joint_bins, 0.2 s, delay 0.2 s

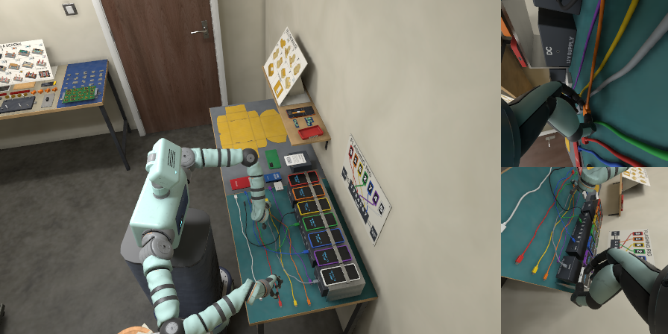R joints 53 81 -48 110 99 -44 -38, 531 -267 225, 56 -11 -82, 20 98 0, 11, tips 15 23 91, 14 56 92, 6 37 63. L joints 84 37 -119 92 106 -114 156, 407 289 3, -45 44 -78, -67 -74 -4, 4, tips 14 -27 90, 15 -51 92, 6 -37 58. Torso joints 280. Base. Camera 523 -867 1635, -9 66 -75, 99 10 -3

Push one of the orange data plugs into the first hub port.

128 128 128 128 128 128 128 33 128 128 128 128 128 128 128 128 128 130 129 128 130 129 127 129 0 128 128 128 128 128 128 128 128 128 128 128 128 128
